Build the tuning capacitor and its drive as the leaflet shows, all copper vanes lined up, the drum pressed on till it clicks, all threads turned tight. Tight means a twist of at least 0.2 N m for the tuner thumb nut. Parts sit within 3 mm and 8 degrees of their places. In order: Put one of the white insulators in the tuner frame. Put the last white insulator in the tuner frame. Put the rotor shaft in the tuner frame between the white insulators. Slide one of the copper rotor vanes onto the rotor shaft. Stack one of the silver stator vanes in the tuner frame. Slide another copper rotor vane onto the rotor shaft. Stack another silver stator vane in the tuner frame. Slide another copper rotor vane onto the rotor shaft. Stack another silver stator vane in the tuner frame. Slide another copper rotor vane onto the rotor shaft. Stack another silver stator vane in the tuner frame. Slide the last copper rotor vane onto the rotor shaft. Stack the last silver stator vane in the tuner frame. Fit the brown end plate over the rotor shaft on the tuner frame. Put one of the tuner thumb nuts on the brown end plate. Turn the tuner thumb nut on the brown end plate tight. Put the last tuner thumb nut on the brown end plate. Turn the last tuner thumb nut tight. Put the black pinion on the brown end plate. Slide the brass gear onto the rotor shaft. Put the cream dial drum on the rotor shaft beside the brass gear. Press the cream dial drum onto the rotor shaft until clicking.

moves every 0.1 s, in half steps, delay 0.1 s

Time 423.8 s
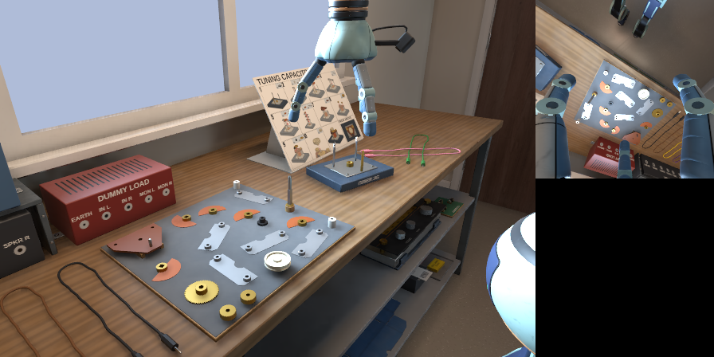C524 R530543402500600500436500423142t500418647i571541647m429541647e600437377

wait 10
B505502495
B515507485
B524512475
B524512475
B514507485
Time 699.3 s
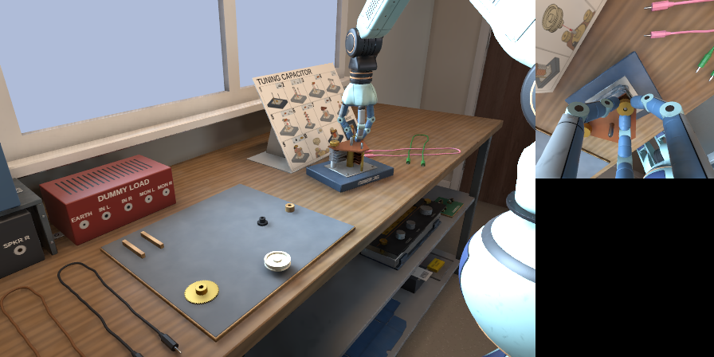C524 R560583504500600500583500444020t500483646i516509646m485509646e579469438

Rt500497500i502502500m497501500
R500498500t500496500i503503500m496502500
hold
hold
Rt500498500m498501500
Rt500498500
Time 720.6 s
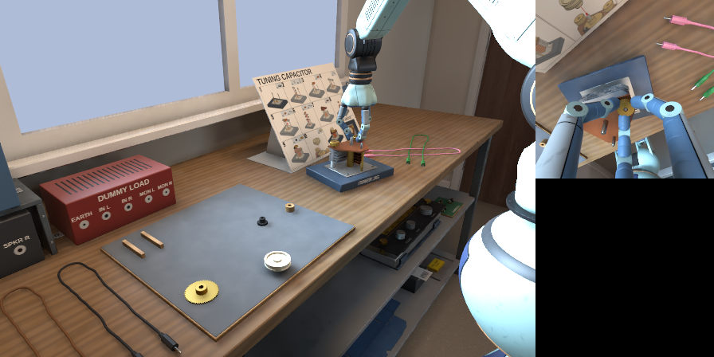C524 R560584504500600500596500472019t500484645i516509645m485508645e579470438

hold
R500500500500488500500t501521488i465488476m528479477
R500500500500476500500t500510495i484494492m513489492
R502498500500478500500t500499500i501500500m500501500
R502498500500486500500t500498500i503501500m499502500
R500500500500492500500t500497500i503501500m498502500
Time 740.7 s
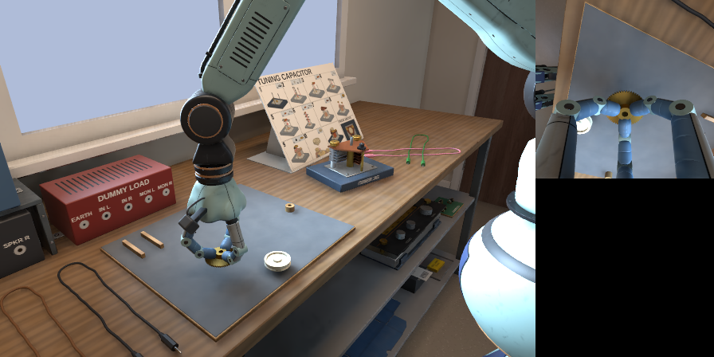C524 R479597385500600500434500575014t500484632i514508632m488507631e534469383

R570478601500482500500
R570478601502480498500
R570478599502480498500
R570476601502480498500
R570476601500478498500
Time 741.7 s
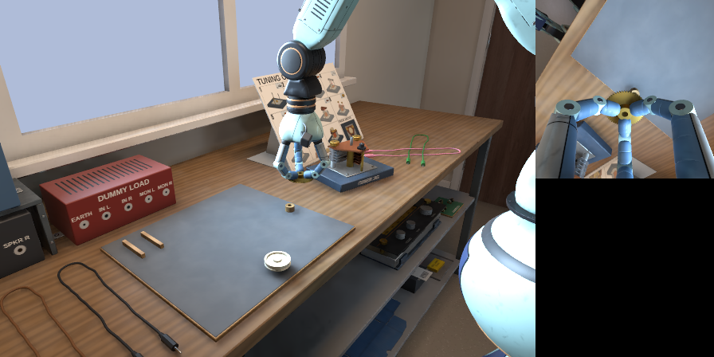C524 R517585440499600500411500545014t500484632i514508632m488507631e560455407

R570476601500480498500
R570478601500478498500
R570478603502480498500
R572480603502482498500
R570484601502486498500
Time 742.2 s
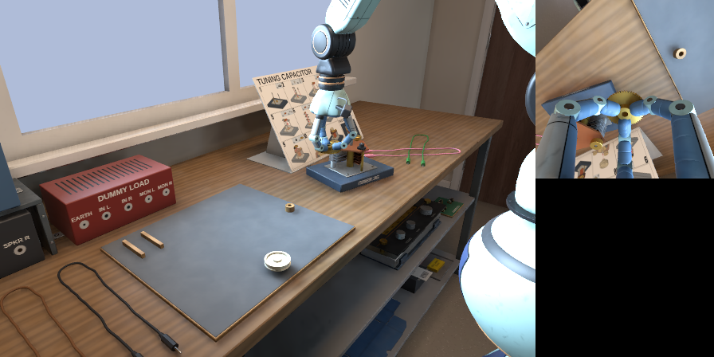C524 R537579468500600499404500527014t500484632i514508632m488507631e570455417

R566488597502490500500
R560494585502494500500
R547504567500496498500
R529512543
R512516522
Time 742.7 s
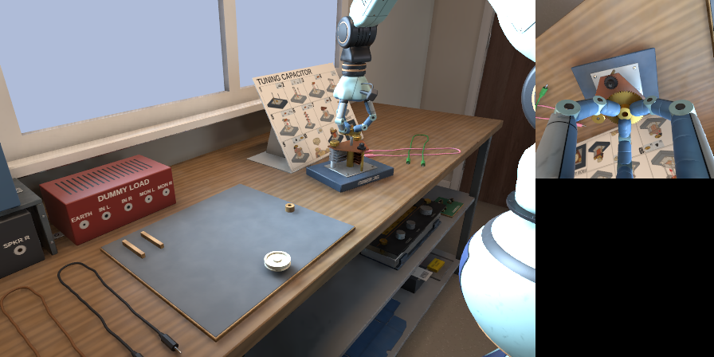C524 R553577491500600499402500518014t500484632i514508632m488507631e577461428

R504510506502500500500i487492490m512494491
R500504500
hold
hold
hold
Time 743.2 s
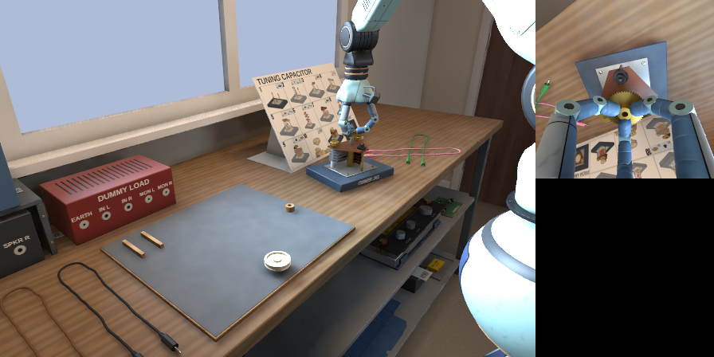C524 R555579494500600500402500518014t500484632i514508632m488507631e577463431

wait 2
R500502500
R498504500
R498506502
R498506502
R500508500
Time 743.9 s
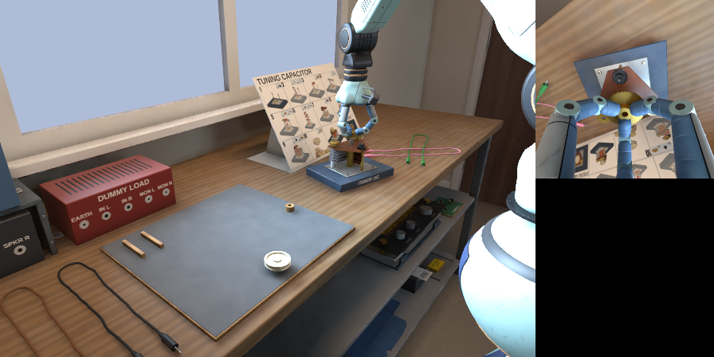C524 R555580495500600500402500518014t500484632i514508632m488507631e577463431

R500508498
R500510500
R500510500
R500510500m512495492
R500510500
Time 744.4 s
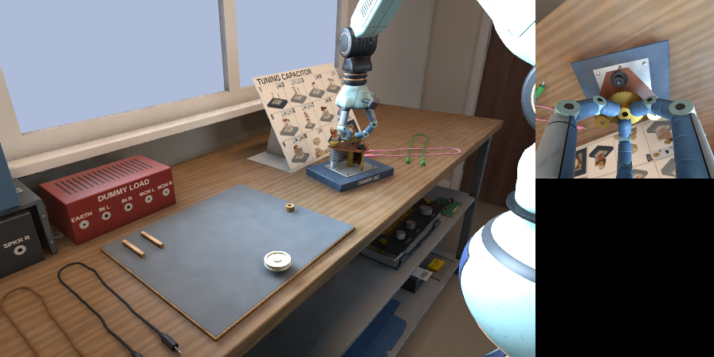C524 R555583494500600500402500518014t500484632i514508632m488507631e576465432

R500512500
R500512500
R500510500
R500510500
R500510500
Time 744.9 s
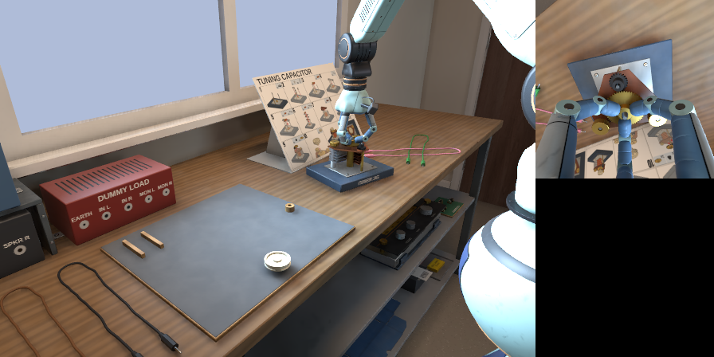C524 R555586494500600500402500518014t500484632i514508632m488507631e576466434

R500506500
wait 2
R500500500t500505497i493496495m506497496
R500498500t500500501i499500500m501500500
Rt500498500i502501500m498501500
R500498500t500496500i503502500m497502500
hold
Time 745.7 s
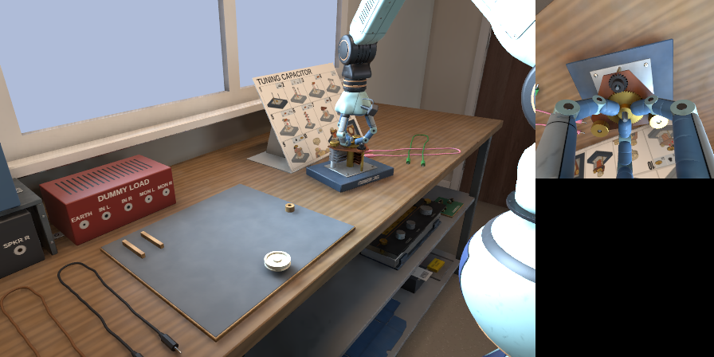C524 R555587494500600500402500518018t500483632i515509632m487508632e576467434

Ri502501500m498501500
R500498500t500499500m497501500
R500490500
R500478500t500499501m498501501
R500460500
R500450500
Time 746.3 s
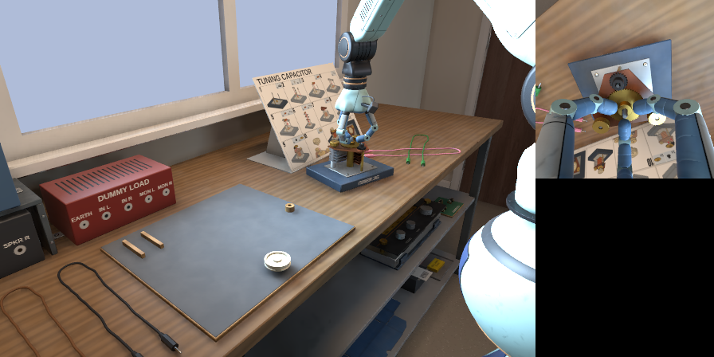C524 R555584494500600500402500518024t500480632i518511632m483510632e576465433

R500458500
R500474500
R500486502
hold
hold
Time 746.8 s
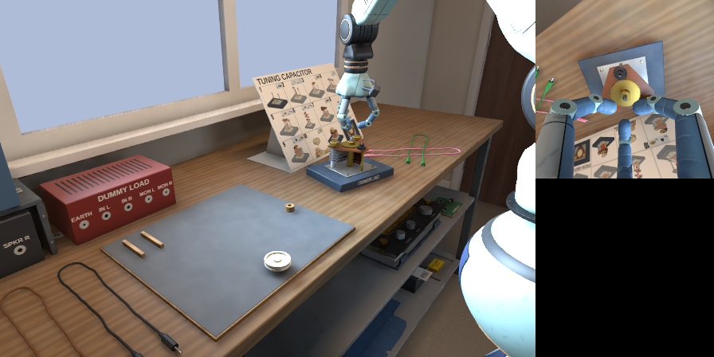C524 R555575494500600500402500518025t500479633i518511632m482510633e578461429

hold
Rt500497502i503501503m497502502
Rt500485510i514508511m486508510
Rt500467515i533519516m467519516
Rt500449512i545526512m455526512
Rt500459504i540523503m460523503
Rt500471498
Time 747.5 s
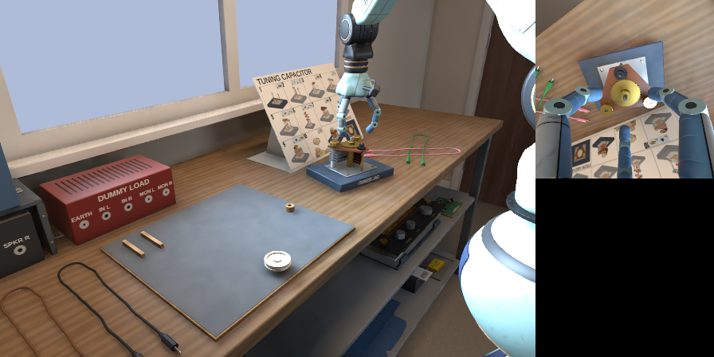C524 R555575494500600500402500518092t500447648i547527649m453527649e578461429

hold
Rm497502499
hold
R496498494t500513500i490494500m511494500
R492494484m511494500
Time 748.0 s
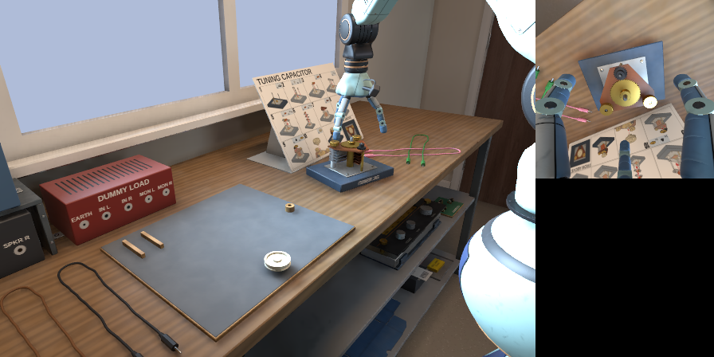C524 R555575494500600500402500518142t500418646i571541646m429541646e578461429

R483492466t500511500i490494500m510494500
R473494445t500507499i491495499m509495499
R458498419t500505500i490494500m510494500
R448502399t500505500i490494500m510494500
R444508387t500506500i489494500m511494500
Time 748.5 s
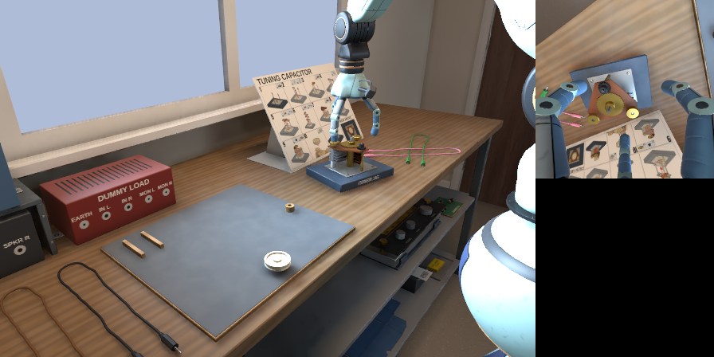C524 R549574482500600500402500518112t500435647i555532647m446531646e576456422

R444514387t500507500i490494500m510494500
R444520387t500508500i490494500m510494500
R444522387t500508500i490494500m510494500
R442524387t500509500i491495500m505497500
R442524385t500509500i496498500m504497500
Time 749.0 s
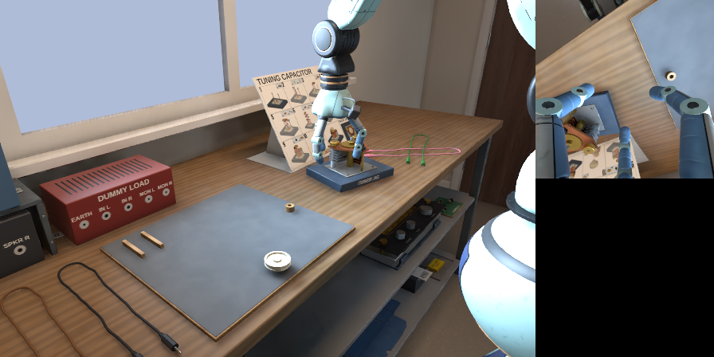C524 R533578451501600501402500518082t500445647i540523647m461523647e570450408

R444524385t500510500i497498500m503498500
R444524387t500501500m502499500
R442524385t500504499i491495498m509495498
R442524385t500505500i499500500m502499500
R442526385t500505500
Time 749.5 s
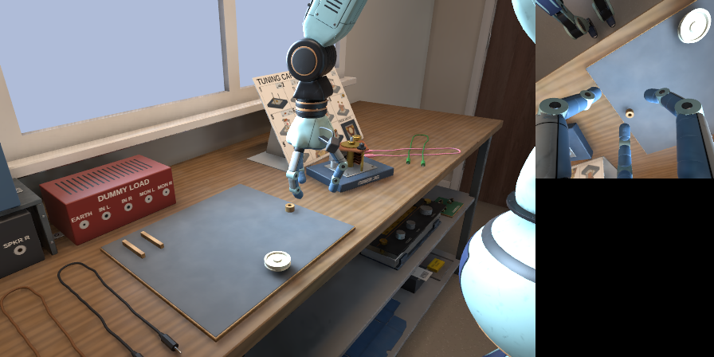C524 R518585420501600501402501518066t500454647i533519646m466519646e560451398

R442526387t500501501i502501501
R448528397t500502500i502501500m498501500
R458532415
R469534441
R483530470
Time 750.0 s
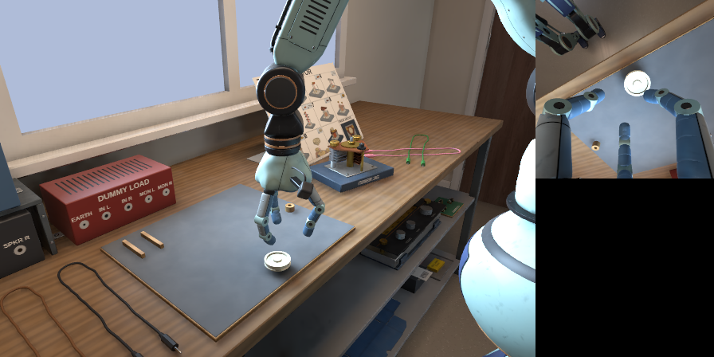C524 R504592391501600501402501518062t500460647i534519647m466519646e548456387

R494520490
R498510498
hold
hold
hold
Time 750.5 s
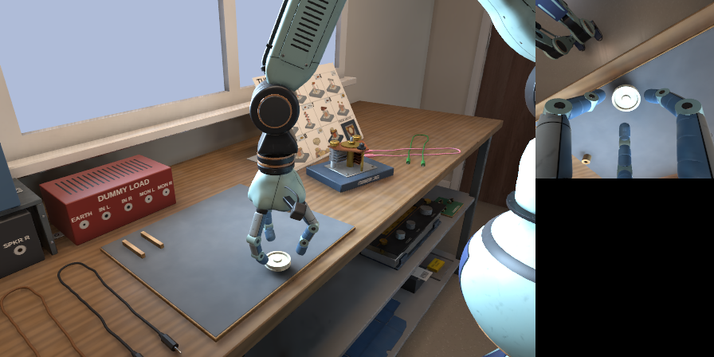C524 R501597387500600500402500518062t500461647i534520646m466519646e543459385

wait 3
R500506500
R498512498
R498520498
R500524500
R500522500
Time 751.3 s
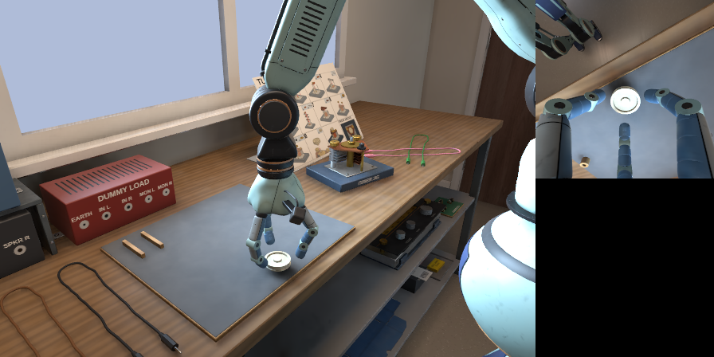C524 R501599387500600500402500518063t500461647i534520646m466519646e542461386

R500514500
hold
hold
hold
Rt500505500i496498500m504498500
hold
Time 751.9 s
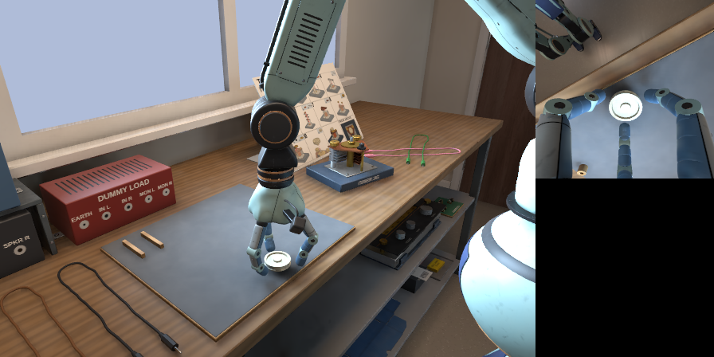C524 R501603387500600500402500518062t500461647i534520646m466519646e539463386

Rt500505500i496498500m504498500
Rt500505500i496497500m504498500
Rt500505500i496497500m504498500
Rt500505500i496498500m504498500
Rt500505500i496498500m504498500
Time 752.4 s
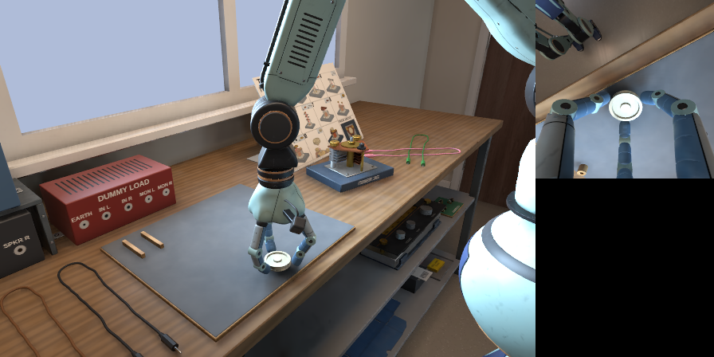C524 R501603387500600500402500518049t500469647i528516646m472516646e539463386

Rt500501500i500500501m504498500
Rt500505498i494496498m506497498
Rt500515494i481489492m517489492
Rt500524489i470483483m528483484
Rt500526488i468481481m530482482
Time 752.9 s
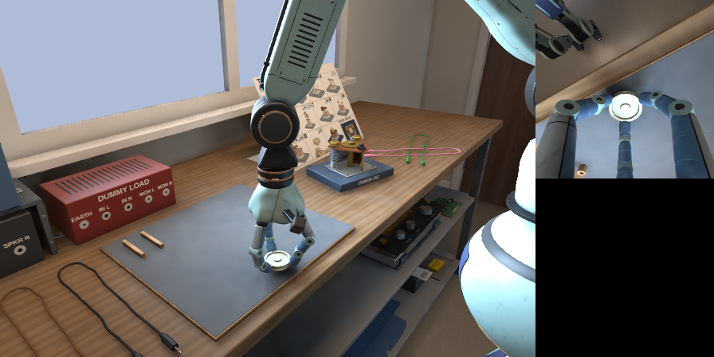C524 R501603387500600500402500518042t500472646i526515646m475515646e539463386

Ri470482482
hold
hold
R500490500m530483483
R502476504
R510464520
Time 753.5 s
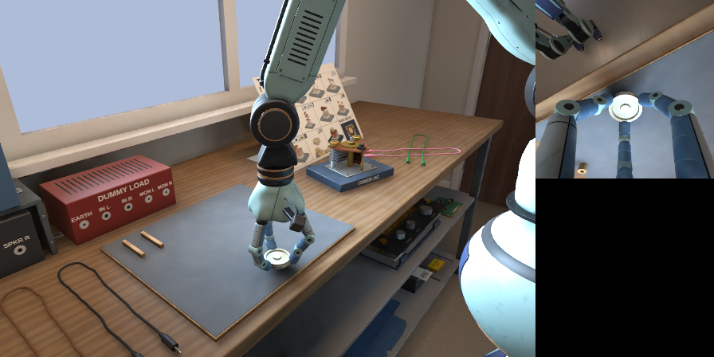C524 R501601387500600500402500518041t500473646i525515646m475514646e540462386

R519456542
R533458569
R546464591
R552470601
R552472605
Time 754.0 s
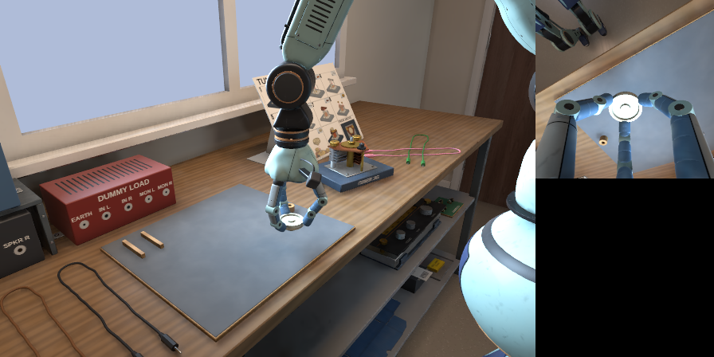C524 R510590404500600499402500518041t500473646i525515646m475514646e551455392

R554472607
R554472607t500524489i471481483m531484483
R554470609
R554470609
R554472607
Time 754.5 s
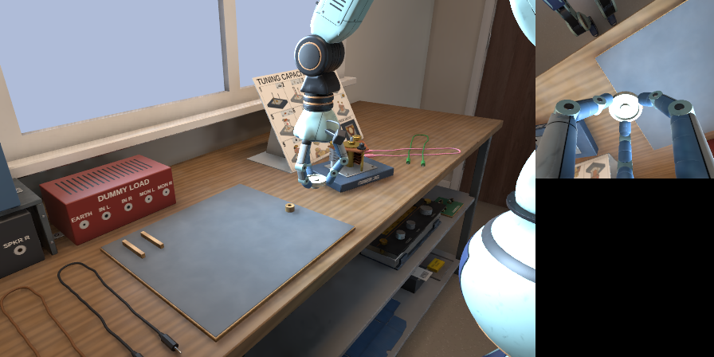C524 R524582433500600499402500518041t500472646i525515646m476515646e564451402

R554474607
R554472609
R554472607
R554474607
R554476609
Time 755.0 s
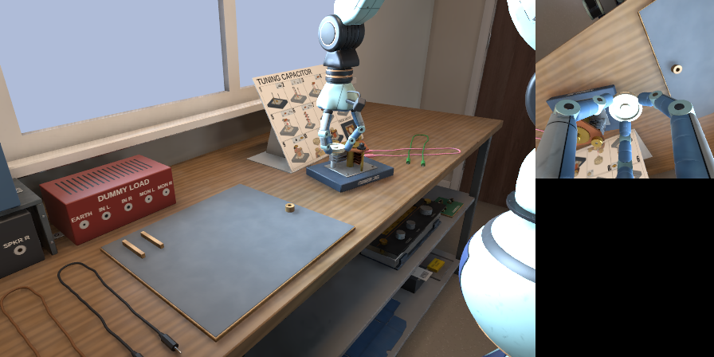C524 R539574463499600499402500518041t500472646i526515646m476515646e572451411

R554480609
R552486603
R546494589
R535504571
R521512544
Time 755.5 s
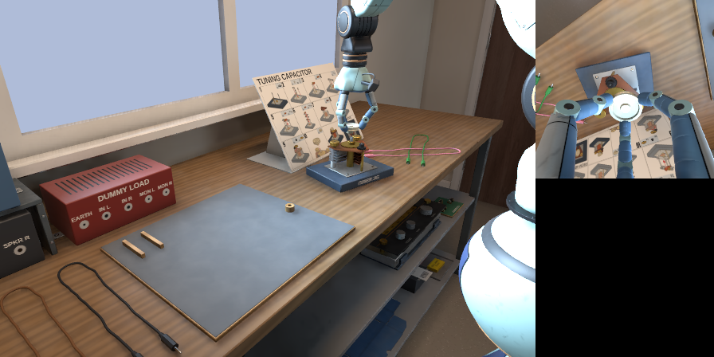C524 R553570490500600499402500518041t500472646i526515646m476515646e578457424

R510516520
R504512506
Rm529483483
R498502500
hold
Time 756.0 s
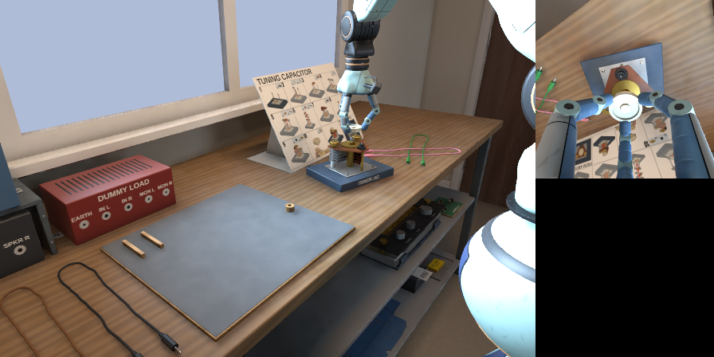C524 R555573494500600500402500518041t500472646i526515646m476515646e578460428

R500500500
hold
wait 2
R500502500
R500504500
R500506500
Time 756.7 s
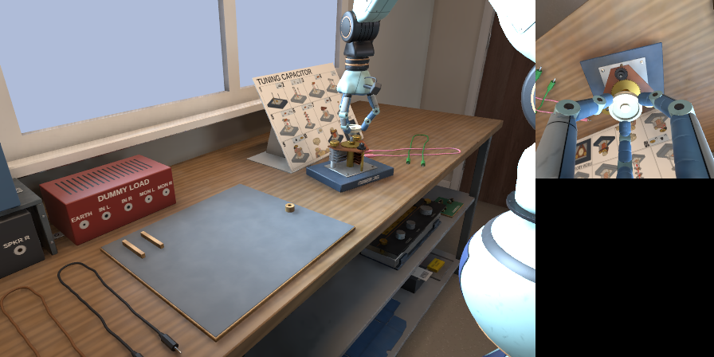C524 R555573494500600500402500518041t500472646i525515646m476515646e578460428

R500506500
R500508500
R500510498
R500512498
R500512500
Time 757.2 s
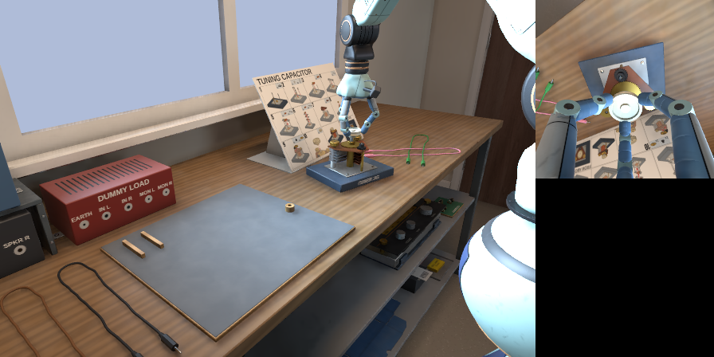C524 R555576494500600500402500518041t500472646i525515646m476515646e578461429

R500510500
R500508500
R500506500
hold
hold
Rt500513495i484490493m516490493
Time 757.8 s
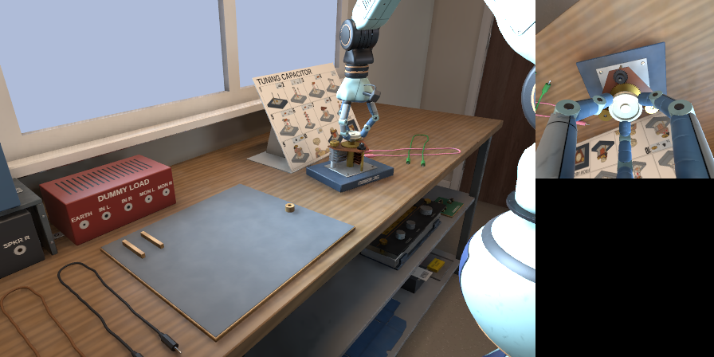C524 R555578494500600500402500518042t500472646i526515646m475515646e577462430

Rt500501500i499500500m501500500
Rt500498500i502501500m498501500
Rt500496500i503502500m497502500
Rt500496500i503501500m497502500
hold
Rt500498500
Rt500498500m499500500
R500494500t500498500i501501500m498500500
R498482500
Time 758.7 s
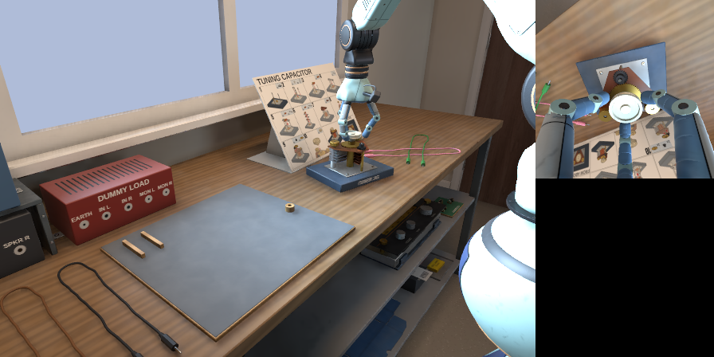C524 R555578494500600500402500518052t500466646i530517646m471517646e577462430

R498478500t500503500i497498500m503498500
R500480498t500511497i486492496m514492496
R500488498t500503499i496497499m504498499
R500494500t500512496i485491494m515492494
Rt500496502i505503502m495503502
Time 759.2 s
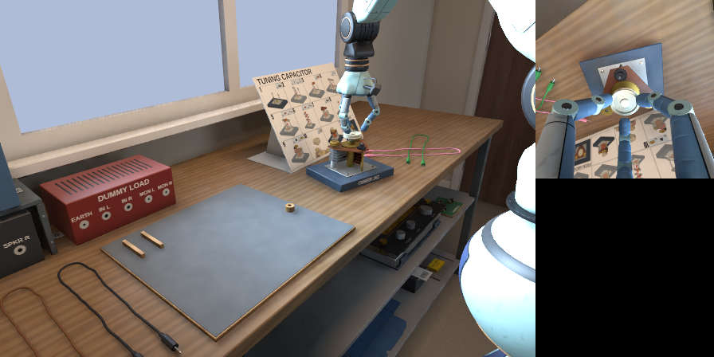C524 R555574494500600500402500518036t500472645i522513644m478512644e578460428

hold
Rt500504503i502501504m498501504
Ri499499502m503498502
Rt500502500i498499500m502499500
Rt500509496i485492494m514492494
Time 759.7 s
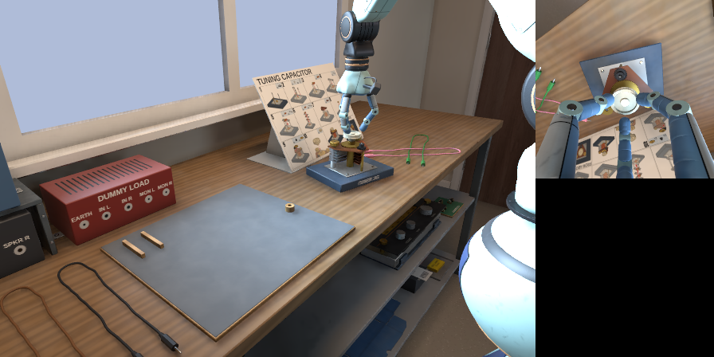C524 R555573494500600500402500518034t500477647i523513647m478513647e578460428

Rt500504499i496498499m504498499
Rt500513495i486492494m514492494
Rt500518491i481489488m519489488
Rt500500501i499499500m501499500
R500502500t500490505i510506506m490506506
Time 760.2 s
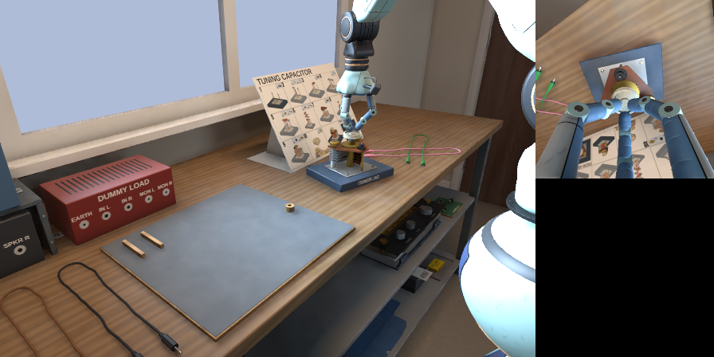C524 R555573494500600500402500518002t500490641i508504640m493504640e578460428

R500506500
R500510500
R500512500t500498501
R500510500
R500512500
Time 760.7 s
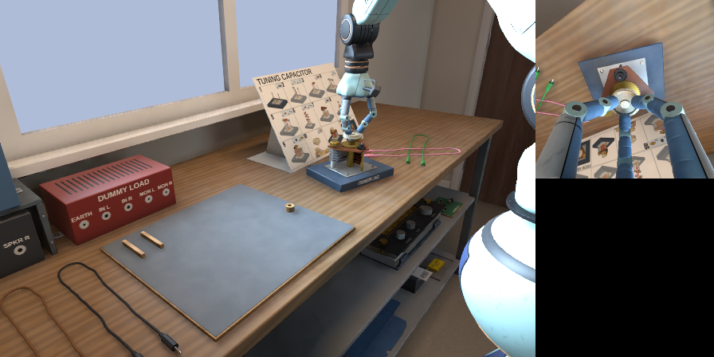C524 R555575494500600500402500518022t500481646i517510646m484510646e578461429

R500516500
R500520500t500499501i501500501m499501501
R500522500
Rt500498501i501500502m498501502
hold
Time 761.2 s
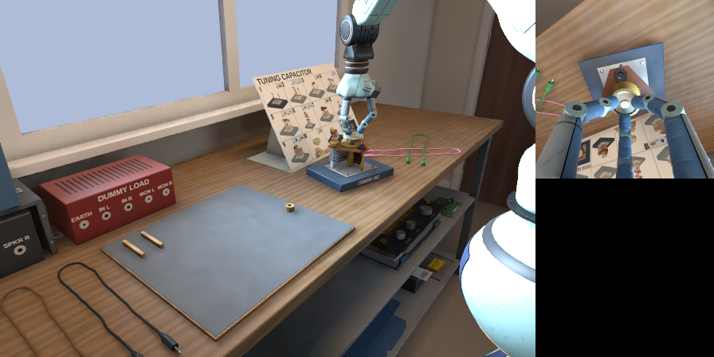C524 R555575494500600500402500518022t500481646i517510646m484510646e577461429

hold
R502512500
R502498498t500491501i508505502m491505502
R502472498t500476501i521512501m478512501
R502446498t500471500i530517500m469518499
R510432490t500481499i519511499m481511499
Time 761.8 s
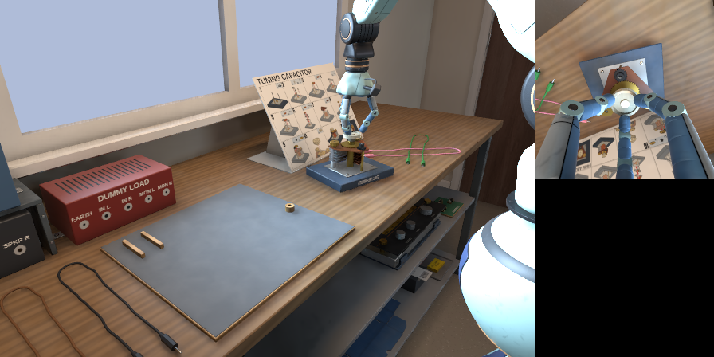C524 R555573494500600500402500518040t500471647i524514648m476514648e578460428

R522436480i509505499m492505499
R531448469i501500499
R535460467m501499500
R529472473
R520484482t500494500i505503500m495503500
